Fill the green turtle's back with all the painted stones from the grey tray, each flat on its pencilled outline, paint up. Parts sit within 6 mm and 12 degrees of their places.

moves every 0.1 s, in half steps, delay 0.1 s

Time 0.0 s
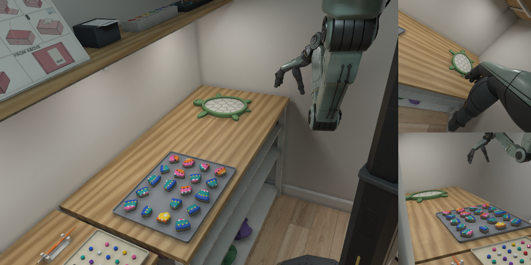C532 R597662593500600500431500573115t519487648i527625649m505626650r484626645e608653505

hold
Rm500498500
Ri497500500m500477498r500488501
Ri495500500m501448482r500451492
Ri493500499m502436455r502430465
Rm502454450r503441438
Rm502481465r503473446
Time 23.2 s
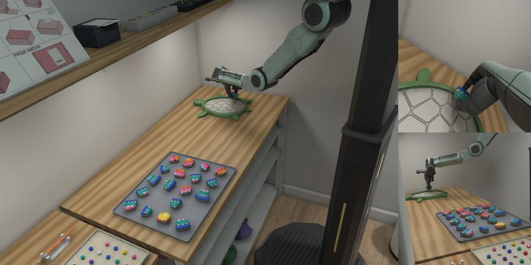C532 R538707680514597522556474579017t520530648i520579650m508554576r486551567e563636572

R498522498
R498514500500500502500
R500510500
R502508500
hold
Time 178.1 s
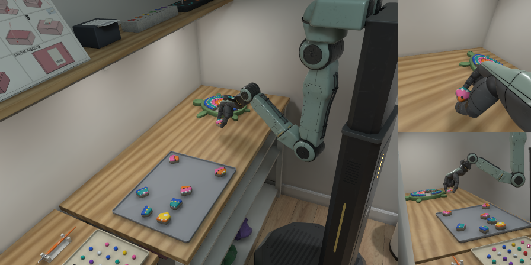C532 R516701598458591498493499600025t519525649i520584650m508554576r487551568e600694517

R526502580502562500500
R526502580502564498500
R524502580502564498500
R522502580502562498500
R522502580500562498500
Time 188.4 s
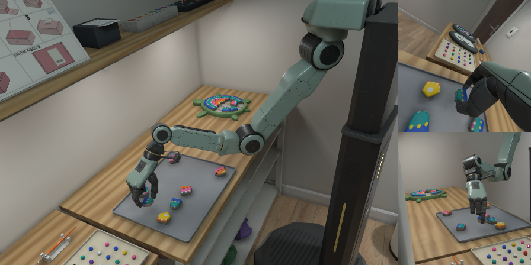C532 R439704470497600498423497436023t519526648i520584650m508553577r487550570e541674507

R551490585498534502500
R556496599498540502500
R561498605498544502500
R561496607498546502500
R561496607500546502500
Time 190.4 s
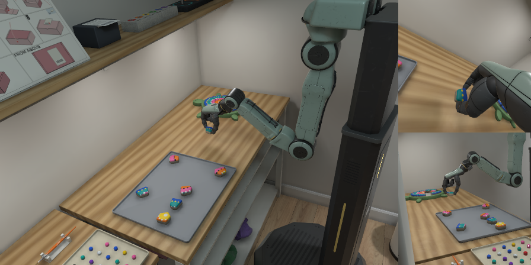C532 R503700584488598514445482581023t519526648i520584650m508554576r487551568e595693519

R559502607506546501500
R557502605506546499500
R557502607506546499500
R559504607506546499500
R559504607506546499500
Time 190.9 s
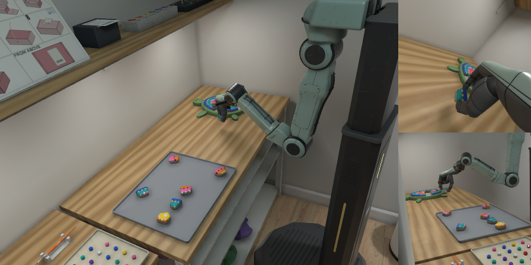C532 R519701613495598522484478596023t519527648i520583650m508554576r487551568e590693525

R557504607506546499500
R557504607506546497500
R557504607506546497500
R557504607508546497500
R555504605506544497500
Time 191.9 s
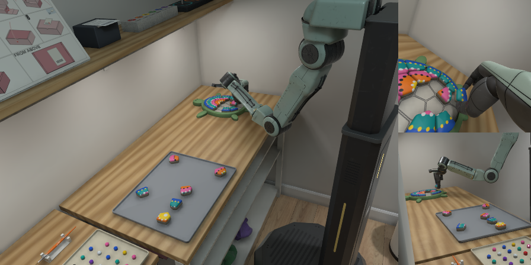C532 R546703661514596525550471582023t519527648i520583650m508554576r487551568e575683553

hold
R500500500
hold
hold
R502510500500506498500
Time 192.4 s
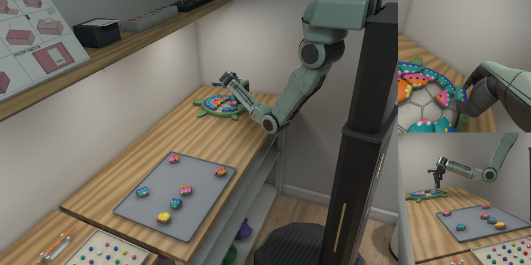C532 R546703662514596526550471581023t519527648i520583650m508554576r487551568e574682553

R504520500498510498500
R502526500498508498500
R500524500
R500520500
R500516500
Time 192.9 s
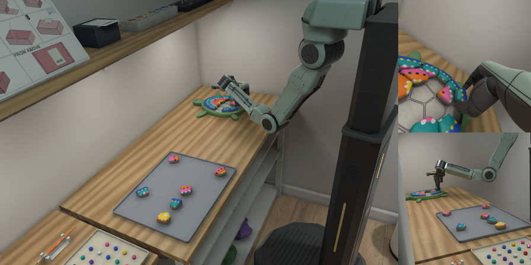C532 R547709662517596524554471579023t519527648i520583650m508554576r487551568e574682554

R500512500
R500508500
hold
hold
R500500498
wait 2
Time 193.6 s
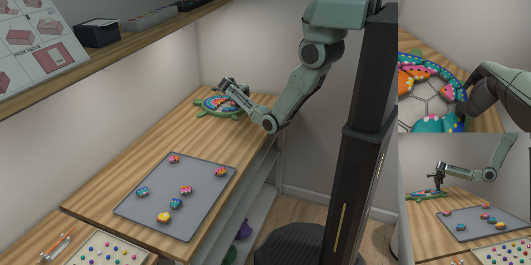C532 R547711662517596524554471579023t519527648i520583650m508554576r487551568e574682553

hold
R500502500t501507499i501493498
R502502502t500499500i500499500
Ri500501500
R502500502t500499500
R502494504t500499500i500501500
R502486504t500499500
R500468502t500497500i500504500m500499502r500499502
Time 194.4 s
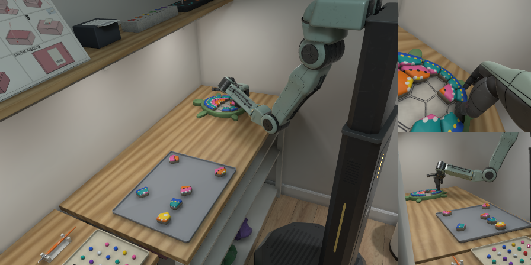C532 R547710663517596524554471579026t519525648i520586650m508554576r487551568e574682554

R498456498i500504500m500499507r500498506
R496460496498492500500r500499506
R491474495498482500500m500500507r500499507
R489482493496470502500m500500507r500499506
R489486493496460502500
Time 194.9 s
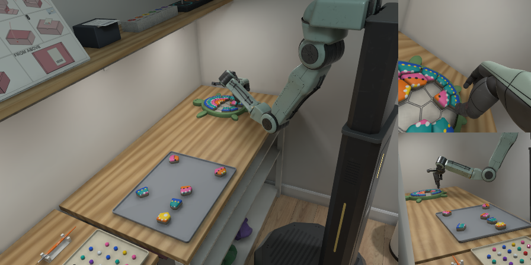C532 R546701662514596524546472584030t519522648i520590650m508552584r487549576e575683553

R487490495494450503500m500500504r500500503
R483494494492442503500
R481496494492438503500
R481498494492438503500
R482500496492438501500
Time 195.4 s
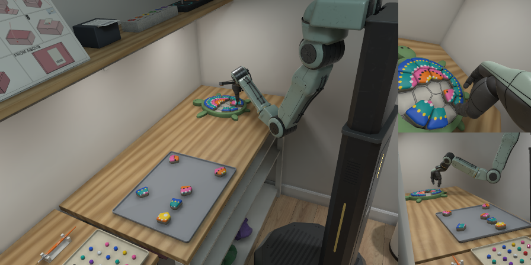C532 R541699660501598521498479598030t519522648i520590650m508552590r487548580e584686550

R480500496492436501500
R480500496492436499500
R480502496492438499500
R480504496492438497500
R480504496492436497500
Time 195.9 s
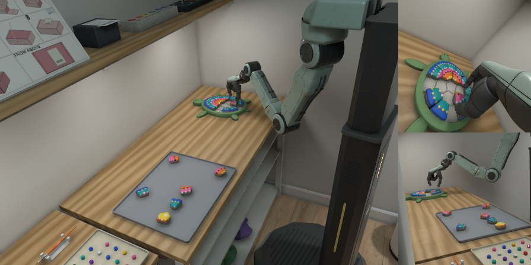C532 R535700658493599512443486581030t519522648i520590650m508552590r487548580e587683558

R478504496493436495500
R478506496493438495500
R477508494493438495500
R477508494495438494500
R479506494495446494500
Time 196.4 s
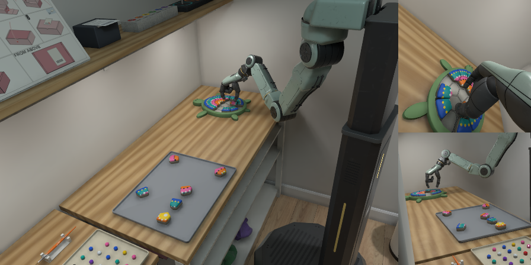C532 R529701656494600503406494535030t519522648i520590650m508552590r487548580e585674573

R483504496497456494500
R488504497500466496500
R492504497500478498500
R496502498498488498500
hold
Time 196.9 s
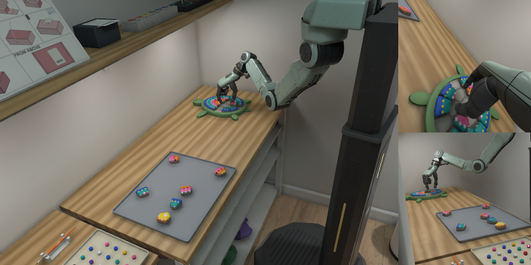C532 R525703655498600500400498502030t519522648i520590650m508552590r487548580e581668581

hold
hold
hold
R500502500500502500500t500503501i500496500
R500506500500504500500t500506501i500493500
R500508500t500509500i500490500
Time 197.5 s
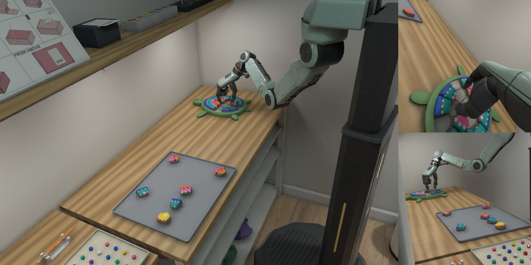C532 R525703655498600500400498502028t519523649i520588650m508552590r487548580e582668580

R500508500500502500500t500511500i501489500
R500508500500504500500t500511500i501489500
R500508500t500509500i501494500
R500508502500504500500t500504500i500496500
R502508502i500498500
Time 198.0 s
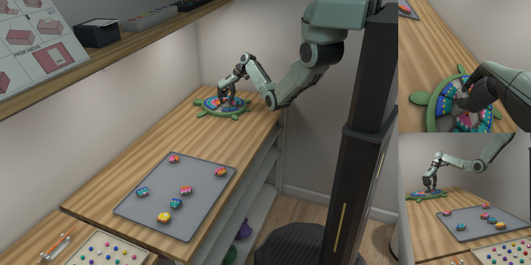C532 R525705656498600500400498505006t519538649i521574650m508552590r487548580e582669580

R502508500502504500500t501504498i501493498m500500499r500500499
R500510500t500502500i500499500m499500500r499500500
R500514500r500500501
R500518500r500500501
R500520500
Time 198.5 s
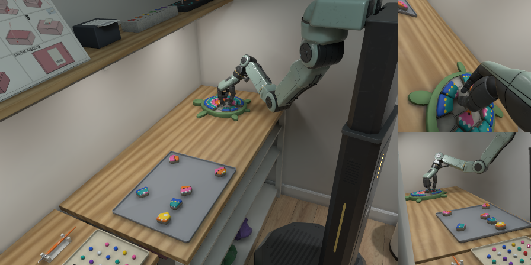C532 R526708656498600500400498507002t520541649i521571650m507552589r486548580e582670578

R500518500i500501500m501500500
R500514500
R500510498
R496504496500496500500
R493500493500490500500
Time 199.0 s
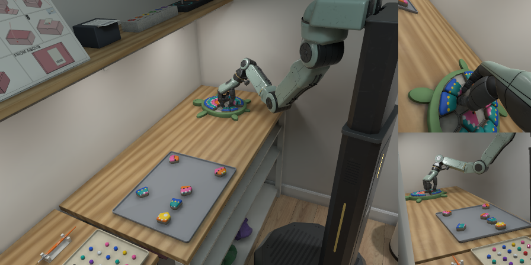C532 R525713655498600500400498507003t519540649i521572650m508552590r486548580e582670578

R493498493500488500500
R493500495500488500500
hold
hold
R502494500
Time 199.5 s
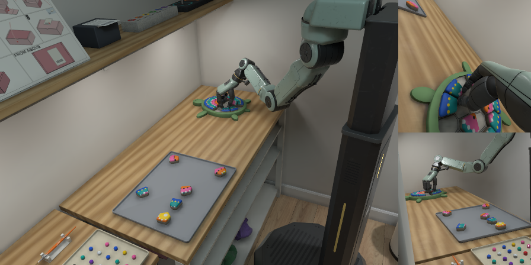C532 R524712654498600500400498498003t519540649i521572650m508552590r486548580e581669579

R502488502
R502472502
R500458500
R500460500
R500470500
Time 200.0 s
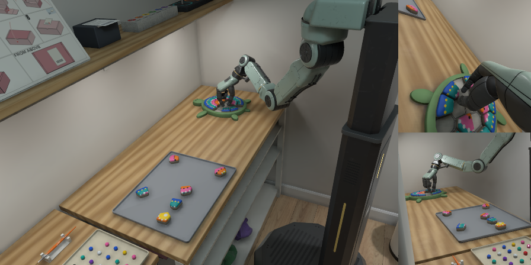C532 R524706655498600501400498498003t519540649i521572650m508552590r486548580e581668580

R500484500
hold
hold
hold
hold
R494500484500496500500t500497500i499503500
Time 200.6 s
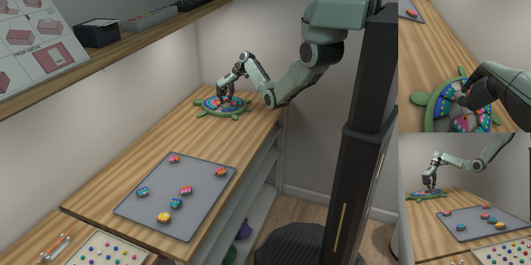C532 R524703655498600500400498498003t519540649i521572650m508552590r486548580e581667581

R489498465500494500500t500494500i499506500
R482498443500492500500t500491500i499509500
R477496426500488500500t500489500i499510500
R471496406500484500500t500489500i499511500
R465496391500480500500t500489500i499511500
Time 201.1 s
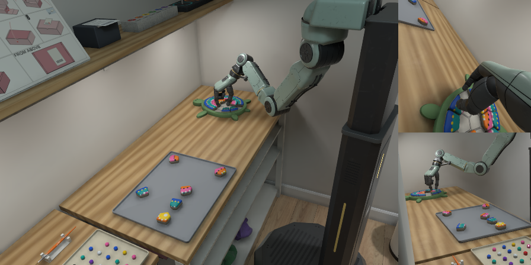C532 R519702638498600501401498488022t519528649i520584650m508552590r486548580e580675571

R465496385500478500500t500491500i499509500
R465496385500478500500
R463498385500476500500
R463500385498474500500i500501500
R463500385498472500500
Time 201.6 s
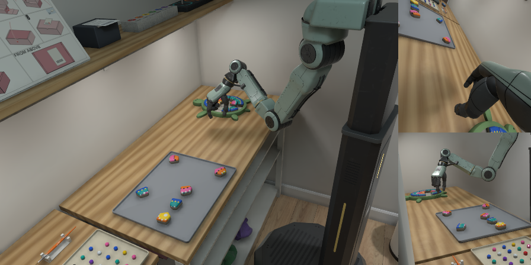C532 R509701606498600502406499467035t519519649i519593650m508552590r486548580e578683555

R463500385500472500500
R465500385500470502500
R464502383500468502500
R463504385498468502500
R463504385498466500500
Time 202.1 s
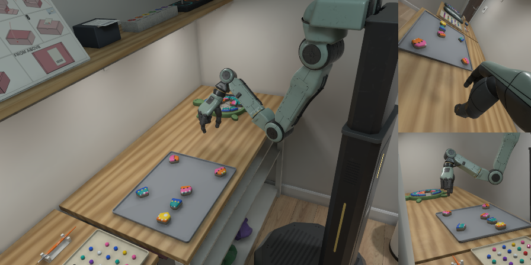C532 R499701574496600503419499442035t519519649i519594650m508552590r486548580e576687542

R463504385500466500500
R463504385500464502500
R462504383498462504500
R463504385498462504500
R463506385500460502500
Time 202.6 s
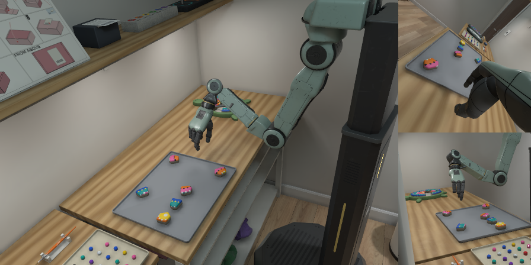C532 R489702542494600503444499417035t519519649i519594650m508552590r486548580e571687533

R463508385500458502500
R463508385498458502500
R463508385498456504500
R463508385498454504500
R463504387498456504500
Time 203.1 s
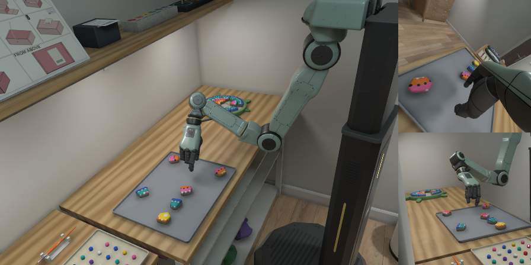C532 R480705511492600501481499402035t519519649i519594650m508552590r486548580e561685525

R468502401498460502500
R472502418498466502500
R478506440496474502500r500500499
R486510457496482502500
R494508478498490502500
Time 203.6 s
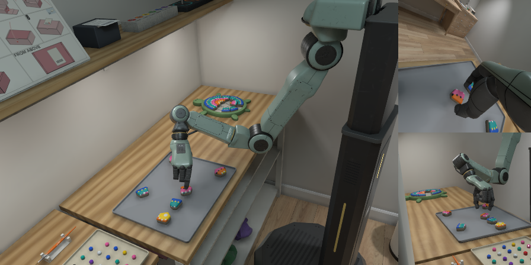C532 R473706490490600498510498401035t519519649i519594650m508552590r486548580e551680518

R497502494
hold
hold
hold
R498516500t500504500i500496500
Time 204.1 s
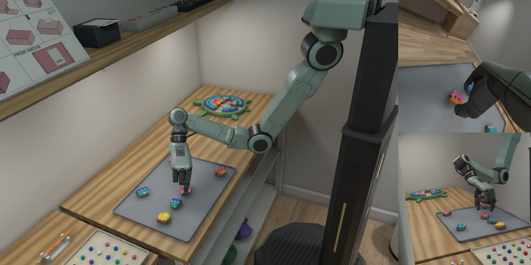C532 R473707489490599497512498401035t519519649i519594650m508552590r486548579e550680518

R498530500t500506500i500494500
R498534500i500494500
R498530500t500505500i500493500
R500522500t501505500i501493500
R502512500i501493500
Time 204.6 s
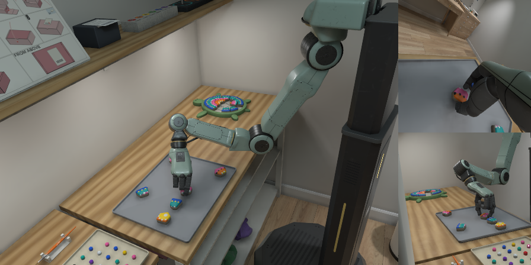C532 R472714489490599497512498401023t519526649i520584650m508552589r486548579e552681518

R502506500t500505500i501493500
R500502500t500501500i500498500
Rt500506498i501494498m500500499r500500499
Rt501512497i502488497m500500496r500500496
Rt501516496i502484496
Rm500500496r500500496
